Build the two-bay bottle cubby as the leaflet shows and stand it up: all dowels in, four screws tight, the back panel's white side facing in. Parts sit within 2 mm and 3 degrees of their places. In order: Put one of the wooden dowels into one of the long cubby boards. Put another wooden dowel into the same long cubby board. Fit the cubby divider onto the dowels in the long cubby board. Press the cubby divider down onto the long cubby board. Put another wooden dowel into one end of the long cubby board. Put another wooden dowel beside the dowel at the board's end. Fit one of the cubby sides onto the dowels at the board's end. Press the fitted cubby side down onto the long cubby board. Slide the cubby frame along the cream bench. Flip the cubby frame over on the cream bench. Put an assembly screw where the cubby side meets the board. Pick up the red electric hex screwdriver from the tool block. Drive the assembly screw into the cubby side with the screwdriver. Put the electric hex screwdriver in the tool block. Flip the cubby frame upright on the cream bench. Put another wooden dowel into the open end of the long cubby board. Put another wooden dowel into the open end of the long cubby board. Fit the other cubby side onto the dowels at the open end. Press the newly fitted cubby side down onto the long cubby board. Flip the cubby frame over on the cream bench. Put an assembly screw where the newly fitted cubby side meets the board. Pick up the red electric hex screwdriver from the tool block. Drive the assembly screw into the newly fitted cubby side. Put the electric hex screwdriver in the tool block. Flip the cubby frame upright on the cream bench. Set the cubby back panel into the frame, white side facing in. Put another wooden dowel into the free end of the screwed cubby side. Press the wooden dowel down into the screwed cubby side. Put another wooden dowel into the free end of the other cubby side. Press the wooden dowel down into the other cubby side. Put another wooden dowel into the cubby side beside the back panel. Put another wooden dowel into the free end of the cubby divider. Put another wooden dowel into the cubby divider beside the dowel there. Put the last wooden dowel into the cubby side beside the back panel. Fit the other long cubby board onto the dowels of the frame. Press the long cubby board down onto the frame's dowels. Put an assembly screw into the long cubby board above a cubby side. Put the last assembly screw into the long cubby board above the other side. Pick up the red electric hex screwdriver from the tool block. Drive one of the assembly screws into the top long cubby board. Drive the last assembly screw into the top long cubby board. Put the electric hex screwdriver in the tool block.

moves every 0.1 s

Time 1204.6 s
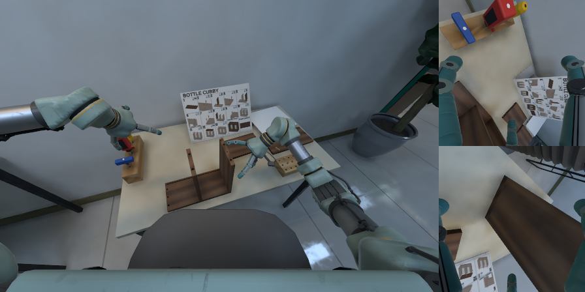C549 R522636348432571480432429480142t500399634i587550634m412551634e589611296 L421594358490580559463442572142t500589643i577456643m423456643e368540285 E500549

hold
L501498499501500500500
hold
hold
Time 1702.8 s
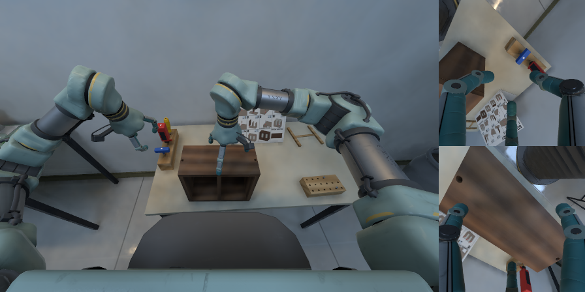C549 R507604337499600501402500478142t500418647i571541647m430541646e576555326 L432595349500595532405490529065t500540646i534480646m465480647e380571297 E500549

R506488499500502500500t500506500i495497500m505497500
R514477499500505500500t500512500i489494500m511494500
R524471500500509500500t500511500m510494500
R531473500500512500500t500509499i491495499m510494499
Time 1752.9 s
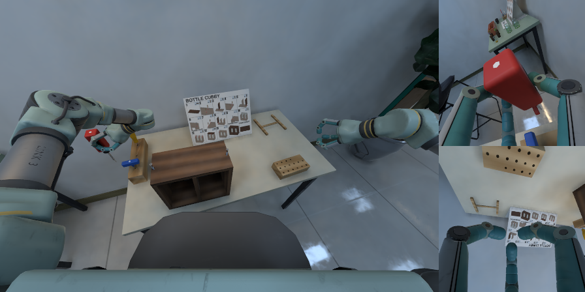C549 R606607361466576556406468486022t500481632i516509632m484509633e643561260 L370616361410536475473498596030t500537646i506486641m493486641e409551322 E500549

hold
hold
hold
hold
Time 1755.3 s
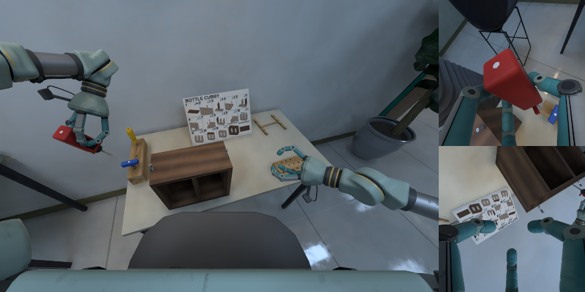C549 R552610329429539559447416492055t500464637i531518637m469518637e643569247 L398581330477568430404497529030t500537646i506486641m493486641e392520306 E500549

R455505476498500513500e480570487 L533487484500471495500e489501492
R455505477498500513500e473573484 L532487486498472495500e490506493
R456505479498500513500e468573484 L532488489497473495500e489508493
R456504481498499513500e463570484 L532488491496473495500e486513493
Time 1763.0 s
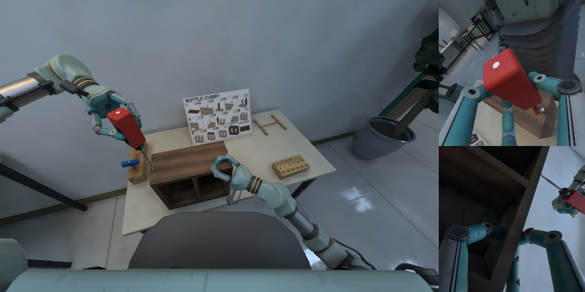C549 R496615332414499551501400500010t500481633i503508632m492508631e592633251 L442566330576540449444502417030t500537646i505486641m492486641e373544293 E500549

L501500498
Ri478479471 L501501498
L501501498
L501501499
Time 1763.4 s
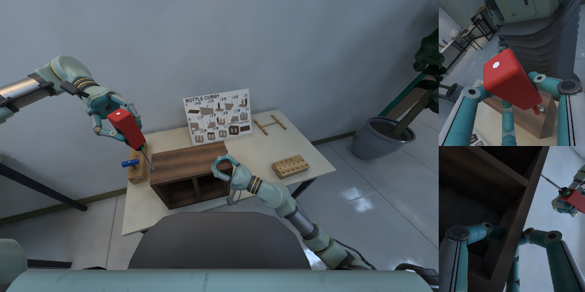C549 R496615332414499551501400500010t500481633i503508632m492508631e592633251 L442567329576540449444502417030t500537646i505486641m492486641e373544293 E500549

L501501499
L501502499
hold
Rt500524479i478478472m523484472 L501503499
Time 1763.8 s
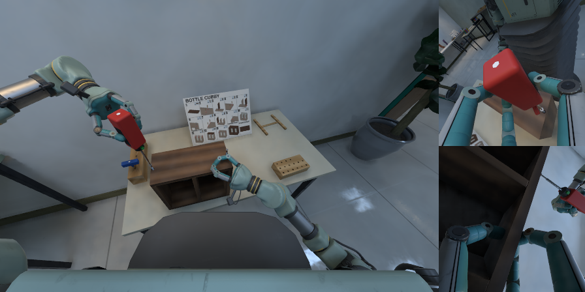C549 R495615332414499551501400500010t500481633i503508632m492508631e592633251 L442567329576540449444502417030t500537646i506486641m493486641e373545293 E500549

L501504499
L501503499
L501504499
hold
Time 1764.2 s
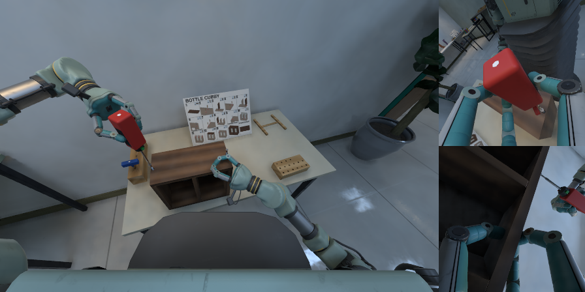C549 R495615332414499551501400499010t500481633i503507632m492508632e592633251 L442568330576540449444502417030t500537646i506486641m493486641e373545293 E500549

L501504499
Ri479477472 L501505499
hold
L501505499
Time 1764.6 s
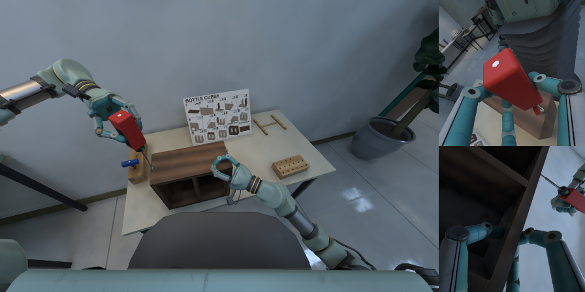C549 R495615332414499551501400499010t500481633i503507632m492508632e592633251 L442568330577540449444502417030t500537646i506486641m493486641e373545293 E500549

hold
L501505499
Rt500525478i480477473
L501505498
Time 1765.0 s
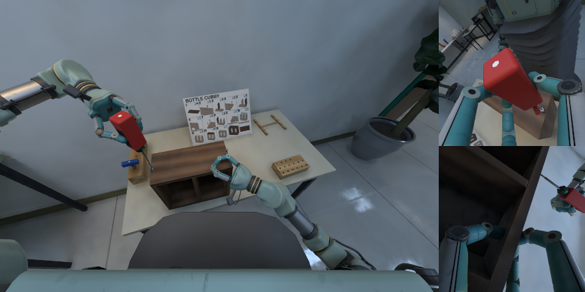C549 R495615332414499551501400499010t500481633i503507632m492508632e592633251 L442569330577540450444502417030t500537646i506486641m493486641e373545293 E500549

hold
L501505498
hold
L501505499
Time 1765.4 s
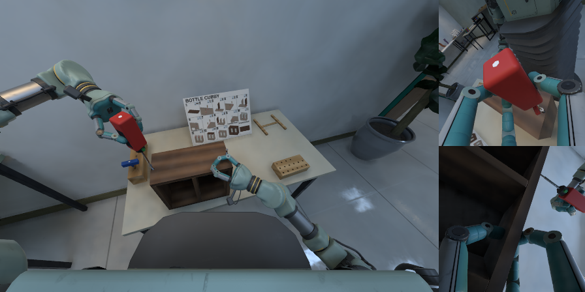C549 R495615332414499551501400500010t500481633i503507632m492508632e592633251 L442569330577540450445502417030t500537646i506486641m493486641e372546293 E500549

hold
Rt500525477i480477474 L501505499
hold
hold
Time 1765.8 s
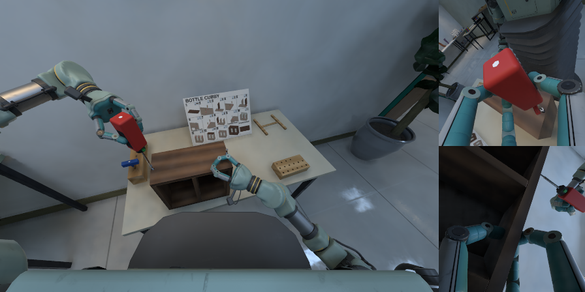C549 R495615332414499551501400499010t500481633i503507632m492508632e592633251 L442569330577540450445502417030t500537646i506486641m493486641e372546293 E500549

L501504498i496531486
Ri481477475
hold
hold
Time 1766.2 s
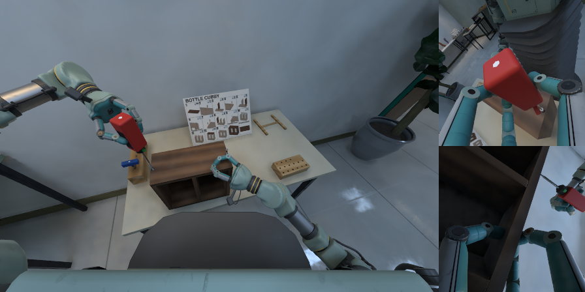C549 R495615332414499551501400499010t500481633i503507632m492508632e592633251 L442570330577540450445502417030t500537646i506486641m492486641e372546293 E500549

hold
hold
hold
Rt500525476i481476476
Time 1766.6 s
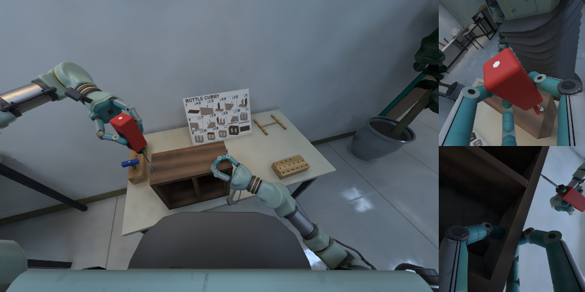C549 R495615332414499551501400499010t500481633i503507632m492508632e592633251 L442570330577540450445502416030t500537646i506486640m492486641e372546292 E500549

hold
hold
L502501498
L502502498i497531488
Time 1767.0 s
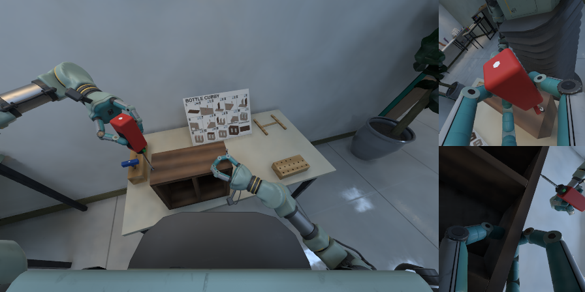C549 R495615332414499551501400499009t500481633i503507632m492507632e592633251 L442570330577540451445502416030t500537646i505486640m492486641e372546292 E500549

Ri482476477
L502502498
hold
L501503498
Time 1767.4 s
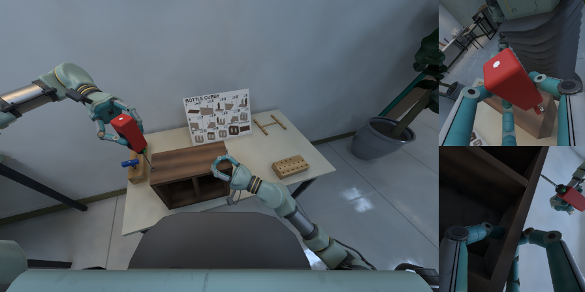C549 R495615332414499551501400499009t500481633i503507632m492507632e592633251 L442571330577540451445502416030t500537646i505486640m492486641e372546292 E500549

hold
L501503498
L502504498
hold
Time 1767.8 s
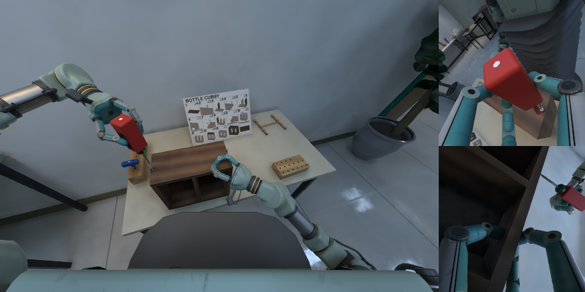C549 R495615332414499551501400499009t500481633i503507632m492507632e592633251 L442571330577540451445502416030t500537646i506486640m492486641e372546292 E500549

Rt500525475i483476478 L502504498
L501504498
L501505498
R501499499
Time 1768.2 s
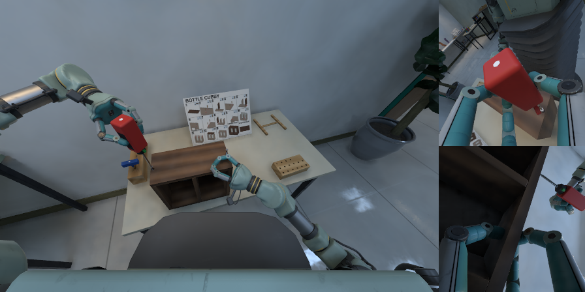C549 R495615332414499551501400499009t500481632i503507632m492507632e592633251 L442571330577540451445502416030t500538646i506486640m492486641e372547292 E500549

L501505498
L501505498
Ri484476479 L501506498
hold
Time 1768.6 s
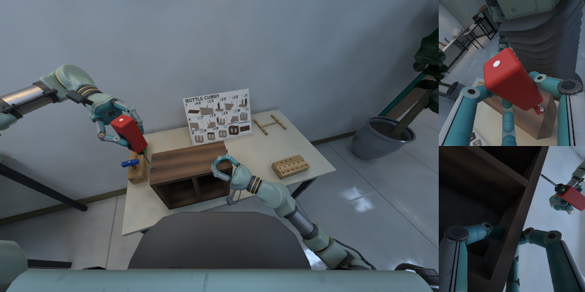C549 R495615332414499551501400499009t500481632i503507632m492507632e592633251 L441571330577540451445502416030t500538646i506486640m492486641e372547292 E500549

hold
L501506498
hold
L501506498
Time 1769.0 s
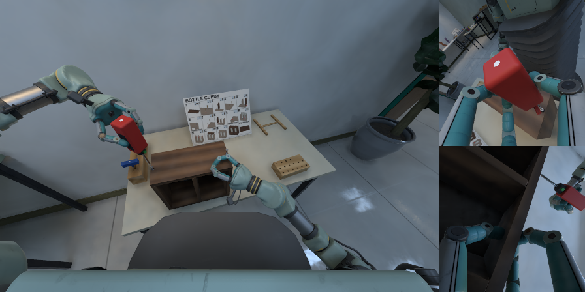C549 R495615332414499551501400499009t500481632i503507632m492507632e592633251 L441572330578540451446502416030t500538646i506486640m492486640e372547292 E500549

L501506498
Rt499526474i485475480 L502506498
L502506498
L502506498t500454474i498530490
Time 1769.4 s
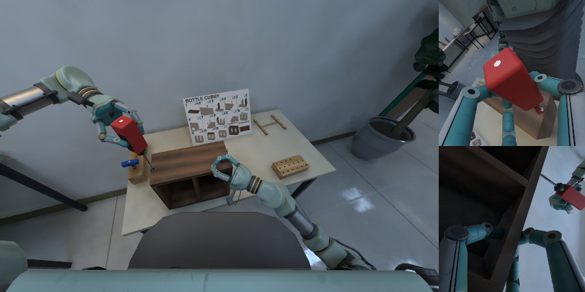C549 R495615332414499551501400499009t500481632i503507632m492507632e592633251 L441572330578540451446502416030t500538646i505486640m492487640e372547292 E500549

L501506498
L501506498
L501506498
L501506498
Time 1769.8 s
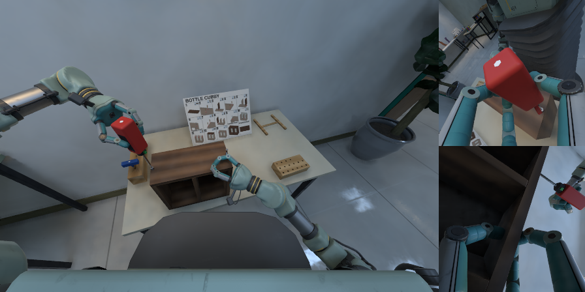C549 R495615332414499551501400499009t500481632i503507632m492507632e592633251 L441573330578540451446502416030t500538646i505486640m492487640e372547292 E500549

L502506498
L502506498
L502506498
L501506498
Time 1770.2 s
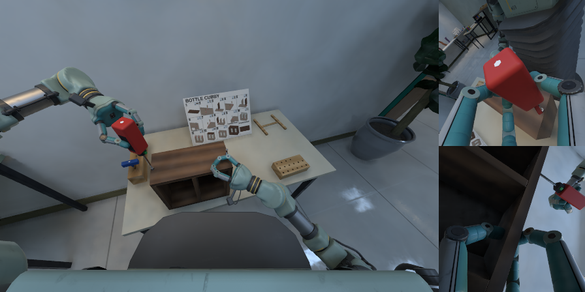C549 R495615332414499551501400499009t500481632i503507632m492507632e592633251 L442573330578540451446502416030t500538646i505486639m492487640e372547292 E500549

L501506498
L501507498
hold
hold
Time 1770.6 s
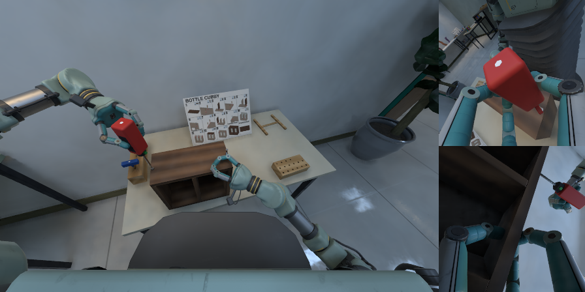C549 R495615332414499551501400499009t500481632i503507632m492507632e592633251 L441574330578539451446502416030t500539646i505486639m492487640e372548292 E500549

L502506498
L502507498
hold
hold
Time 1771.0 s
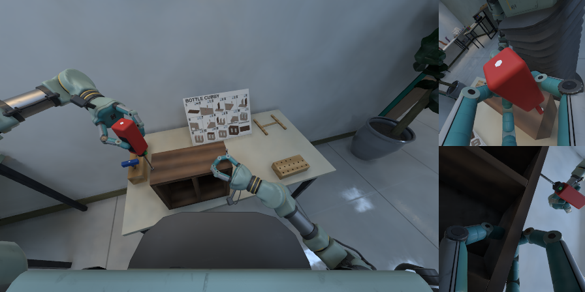C549 R495615332414499551501400499009t500481632i503507632m492507632e592633251 L442574330578539451446502416030t500539646i505486639m492487640e372548292 E500549

L501507498
Rt499526473i485475481 Li500531491
hold
L502507498
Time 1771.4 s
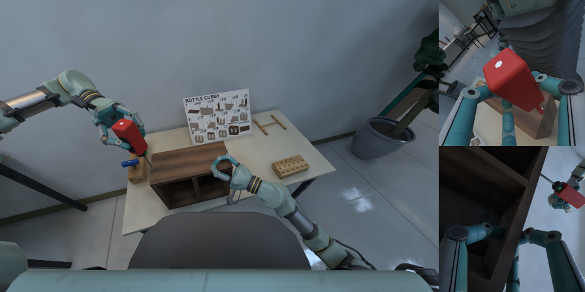C549 R495615332414499551501400499009t500481632i503507633m492507632e592633251 L441575330578540452447502415031t500539646i504485639m492486641e372548292 E500549

hold
hold
L501507498
Lm506532487
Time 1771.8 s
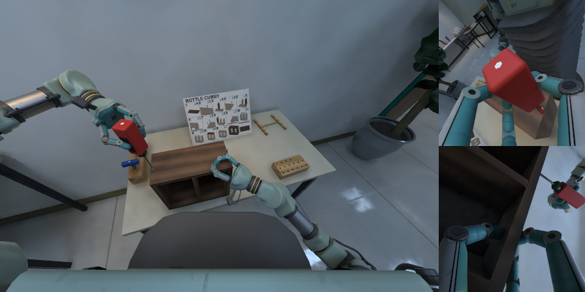C549 R495615332414499551501400499009t500481632i503507633m492507632e592633251 L441575330578540452447502415031t500538646i504486640m491485641e372548292 E500549

L501507497
L502507497
L502507497
hold
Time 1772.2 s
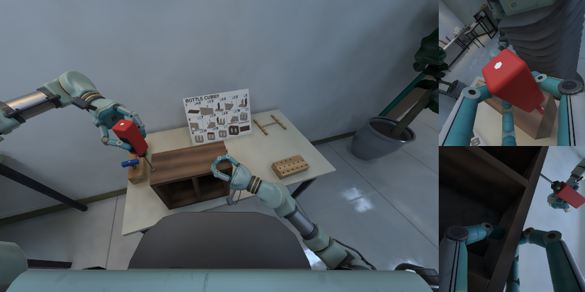C549 R495615332414499551501400499009t500481632i503507633m492507632e592633251 L441575330578539452447502415031t500538646i504486640m491485641e371548292 E500549

L502507498m507533486
L502508498t500456478i481523478m525524475
hold
hold
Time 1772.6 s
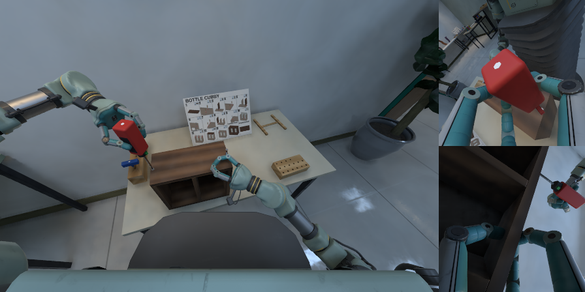C549 R495615332414499551501400499009t500481632i503507633m492507632e592633251 L442576330578539451446502416031t500537646i504485639m493484640e372549292 E500549

hold
hold
Lt500457479i482524479m522525477
hold
hold
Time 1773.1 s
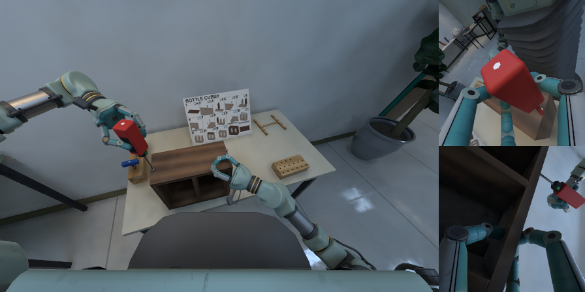C549 R495615332414499551501400499009t500481632i503507633m492507632e592633251 L442576330578539451446501416031t500537646i504484639m493483640e372548293 E500549

hold
hold
hold
hold
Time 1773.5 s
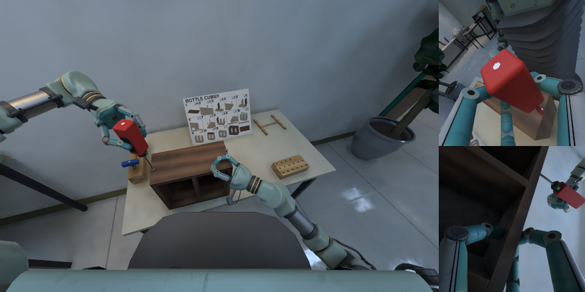C549 R495615332414499551501400499009t500481632i503507633m492507632e592633251 L442576330578539451446501416031t500537646i504484639m493483640e372548293 E500549

hold
hold
L501500498
L501492498
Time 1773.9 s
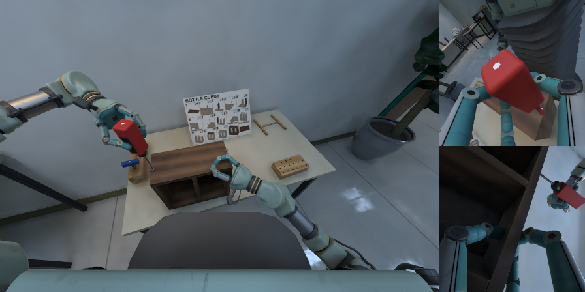C549 R495615332414499551501400499009t500481632i503507633m492507632e592633251 L442576330577540451446501416031t500537646i504484639m493483640e372548293 E500549

L502482498
L502471498
Rt500524482i476481467 L503463497
L503466497
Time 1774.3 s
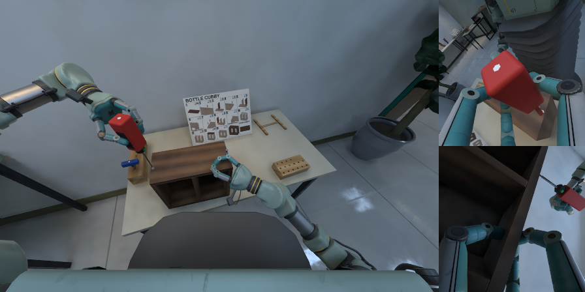C549 R496615331414499551501400499009t500481632i503507633m492508632e592633250 L442569329577540450445502417031t500536646i503484639m493483640e373546292 E500549

L503478497
Rt500519487i480484477m519487480 L502487498
Rt500507496i492494493m507495494
Rt500500501i501500500m499500500
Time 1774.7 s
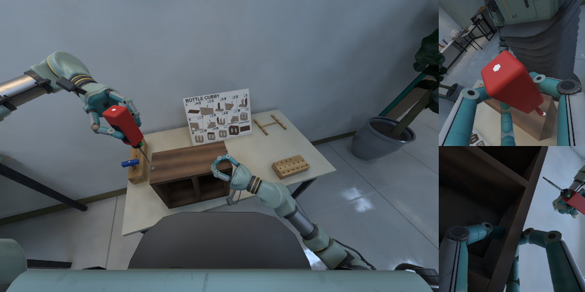C549 R495615332414499551501400499010t500480633i503507633m492508632e592633251 L442564329576540449444502417031t500536646i503484639m493483640e373544293 E500549

Rt500499502i502501500m498501500
Rt500498505i503502500m497502500
Rt500499505i503502499m497502500
Rt500483511i519508499m482509501
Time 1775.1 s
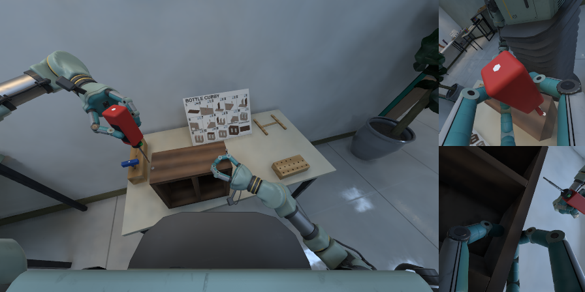C549 R496615332414499551500400500016t500478638i506509633m489509632e592633251 L442564329576540449444502417031t500536646i503484639m493483640e373544293 E500549

Rt500477509i526511504m480510505
Ri522508505m483507505
Rt500491501
Rt500499500
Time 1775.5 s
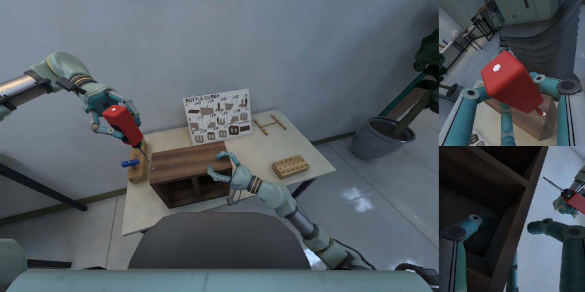C549 R496615332414499551500400500060t500456647i530518637m470518637e592633251 L442564329576540449444502417031t500536646i503484639m493483640e373544293 E500549

Rt500503497i501500500
Rt500504495
Rt500506493
Rt500505493
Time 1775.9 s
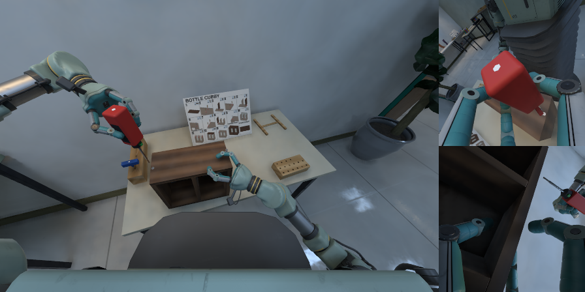C549 R496615332414499551500400500058t500461642i531518637m469518637e592633251 L442564329576540449444502417031t500536646i503484639m493483640e373544293 E500549

hold
hold
hold
R504499487 L510494501500502501500
R507499475 L519489503501503501500
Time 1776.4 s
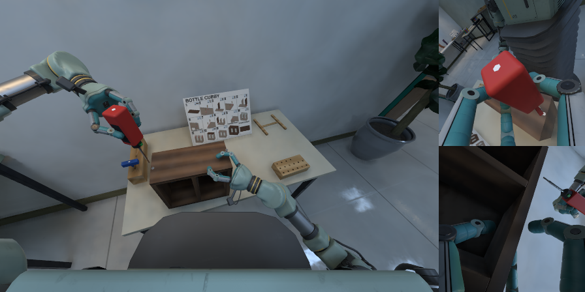C549 R496615331414499551500400500055t500464637i531518637m469518637e592633250 L442564329576540449444502417031t500536646i503484639m493483640e373544293 E500549

R510499466 L529487505501504501500
R510498465e512497471 L534488505501504501500
R508498474 L537490506500504500500
L539492507500504500500
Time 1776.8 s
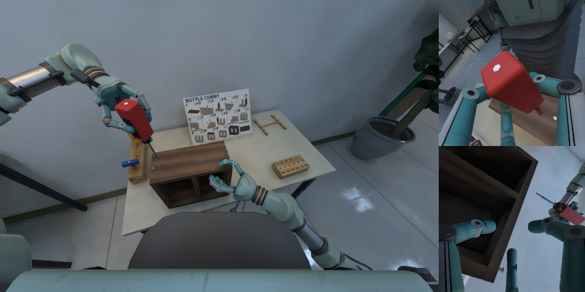C549 R498615321414500551500400500055t500464637i531518637m469518637e595632241 L451561331573541446440502420031t500536646i503484639m493483640e378542299 E500549

L540494508500504500500
L541495509500504501500
L541496508500504501500
L542496508
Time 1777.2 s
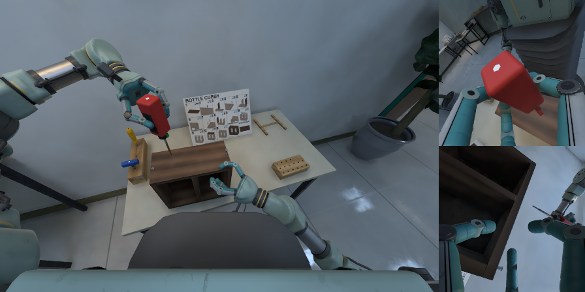C549 R498615320414499551500400500055t500464637i531518637m469518637e596632240 L464560334570542442436502423031t500536646i503484639m493483640e386541307 E500549

L542496507500503500500
L542497507501503500500
L542497507501503500500
L542498508501503501500
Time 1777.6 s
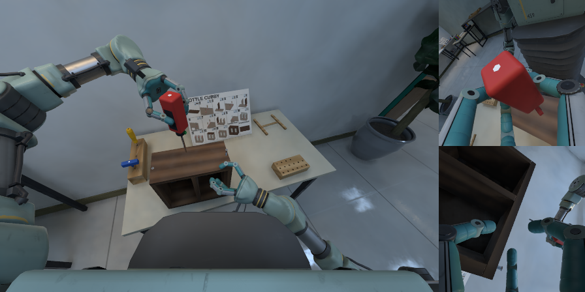C549 R498615320414499551501400500055t500464637i531518637m469518637e596632240 L476559336568542440433502426031t500536646i503484639m493483640e396541314 E500549

L541498508500503501500
L541499508500503501500
L541500508500504500500
L541500507500504500500
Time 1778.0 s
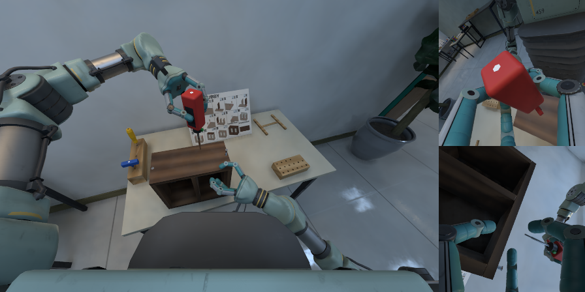C549 R498615320414499551501400500055t500464637i531518637m469518637e596632240 L489559339566542438431501428031t500536646i503483639m493483640e407540320 E500549

L540501507500504500500
L540501507500503500500
L538503507500503500500
L536504506501503500500
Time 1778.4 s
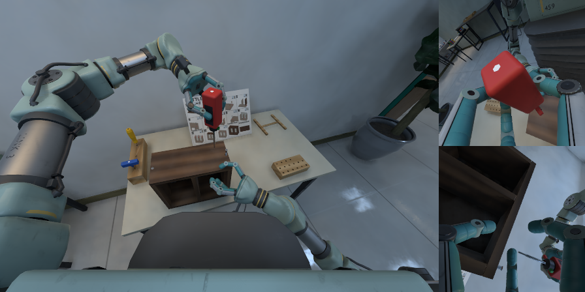C549 R498615320414499551501400500055t500464637i531518637m469518637e595632240 L502560342563542435428501431031t500536646i503483639m493483640e420540325 E500549

L532507505501504501500
L528508504501504501500
L519506502500504501500
L510503501500502500500
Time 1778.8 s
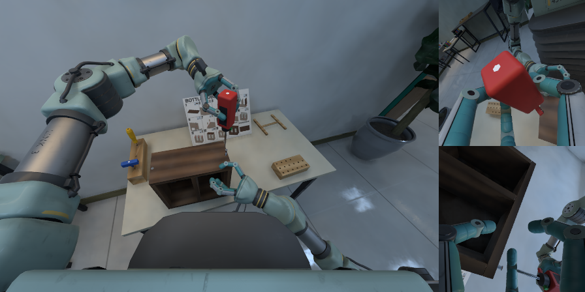C549 R498615320414499551501400500055t500464637i531518637m469518637e595632239 L511563344560543432424501434031t500536646i503483639m493483640e431541328 E500549

L503500499
hold
hold
hold
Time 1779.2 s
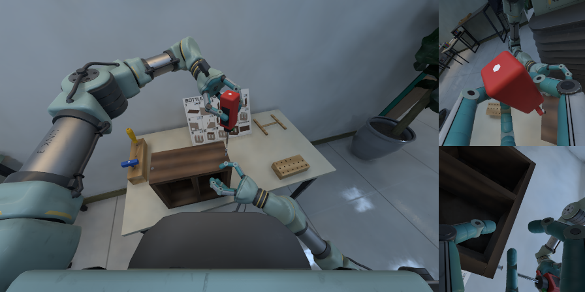C549 R498615320414499551501400500055t500464637i531518637m469518637e595632240 L512564344559543432424501435031t500536646i503483639m493483640e433541328 E500549

hold
Li482525478
R499499499 L498498498
R498499499
hold
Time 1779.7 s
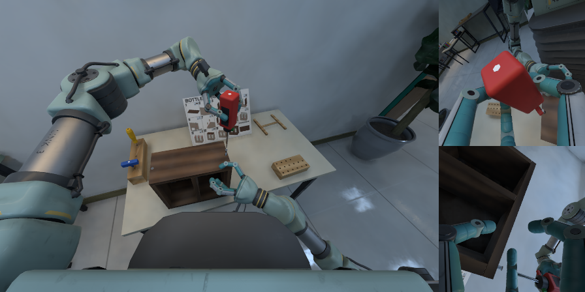C549 R498615320414499551501400500055t500464637i531518637m469518637e595632240 L512564344559543432424501435031t500536646i503483639m493483640e433541328 E500549

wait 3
L499499498
R498497498
R495492496502499502500
R491485493503498505500
